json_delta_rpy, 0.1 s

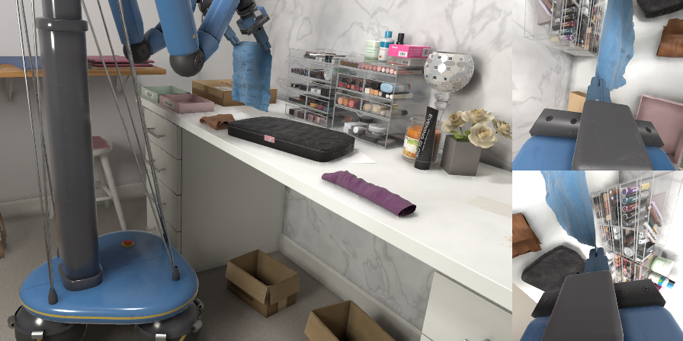R 521 -59 1025, 58 0 -82, 82 -1 58, 2. L 524 158 1024, 51 -43 -74, -82 1 -57, 2. Base. Camera -372 -1405 1126, 52 79 -32, 84 -53 6

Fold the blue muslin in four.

{"right": {"position": {"x": -5.8, "y": 0.4, "z": -3.6}, "rotation": {"roll": 0.0, "pitch": -0.5, "yaw": 0.0}, "grip": 0.04}, "left": {"position": {"x": -5.8, "y": 0.4, "z": -2.8}, "rotation": {"roll": 0.0, "pitch": -0.7, "yaw": 0.1}, "grip": 0.04}}
